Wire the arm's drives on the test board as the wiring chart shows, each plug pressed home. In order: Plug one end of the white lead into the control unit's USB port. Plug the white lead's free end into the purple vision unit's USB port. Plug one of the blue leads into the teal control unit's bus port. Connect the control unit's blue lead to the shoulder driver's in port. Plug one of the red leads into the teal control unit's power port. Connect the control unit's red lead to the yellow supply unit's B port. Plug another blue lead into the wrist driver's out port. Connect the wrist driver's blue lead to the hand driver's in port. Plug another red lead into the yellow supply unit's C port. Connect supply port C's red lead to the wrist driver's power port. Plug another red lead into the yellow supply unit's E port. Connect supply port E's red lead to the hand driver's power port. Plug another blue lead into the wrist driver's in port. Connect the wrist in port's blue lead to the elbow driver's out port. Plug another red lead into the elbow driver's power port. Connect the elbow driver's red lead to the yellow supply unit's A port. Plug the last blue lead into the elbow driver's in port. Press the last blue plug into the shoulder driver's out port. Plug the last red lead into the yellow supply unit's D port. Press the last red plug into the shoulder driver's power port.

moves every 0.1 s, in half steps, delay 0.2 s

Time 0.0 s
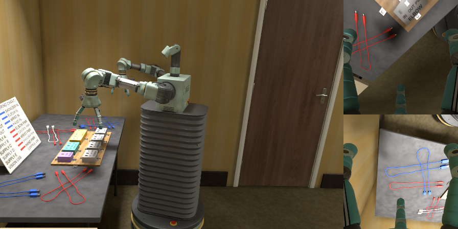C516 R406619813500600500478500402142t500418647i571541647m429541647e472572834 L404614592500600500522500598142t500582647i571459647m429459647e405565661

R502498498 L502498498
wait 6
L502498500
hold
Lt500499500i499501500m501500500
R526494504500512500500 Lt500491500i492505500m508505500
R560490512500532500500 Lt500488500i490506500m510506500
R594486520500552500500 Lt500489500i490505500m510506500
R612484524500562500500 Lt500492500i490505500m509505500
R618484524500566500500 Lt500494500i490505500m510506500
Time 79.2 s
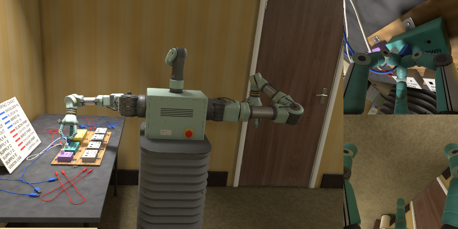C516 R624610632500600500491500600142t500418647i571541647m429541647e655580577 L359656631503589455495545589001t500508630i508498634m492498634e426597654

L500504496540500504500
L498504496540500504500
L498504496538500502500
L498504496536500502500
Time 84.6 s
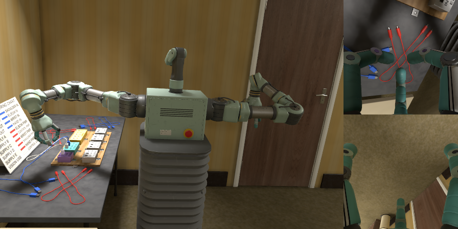C516 R623609632500600500491500600142t500418647i571541647m429541647e655580577 L364634559528594519558468575024t500520632i517490633m483490633e377577615

L506578416518530496500e472552410
L504596448518528496500e482548430
L502600474516524496500e492546454
L500590492510516498500
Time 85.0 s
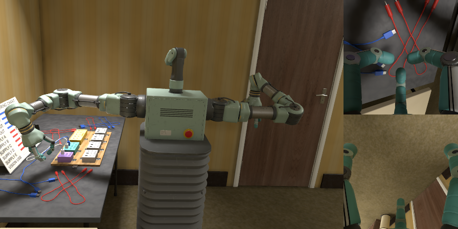C516 R623609632500600500491500600142t500418647i571541647m429541647e655580577 L365645541537590524570457557024t500520632i517490633m483490633e368585594

L500570498504508500500
L500542498
hold
hold
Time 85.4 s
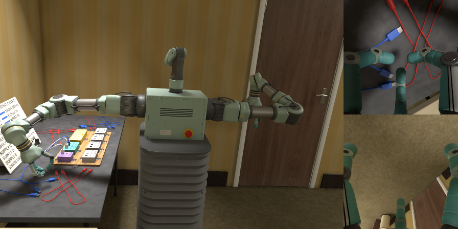C516 R623609632500600500491500600142t500418647i571541647m429541647e655580577 L365661539541588526574452547024t500520632i517490633m483490633e367592587

hold
L500518516500502502500
L498536532500504502500
L498548540
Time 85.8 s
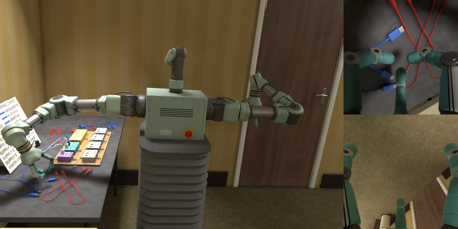C516 R623609632500600500491500600142t500418647i571541647m429541647e655580577 L365662539540588526574452548024t500520632i517490633m483490633e367593587

L498544532498504502500
L498538520
L500532510
L500528504
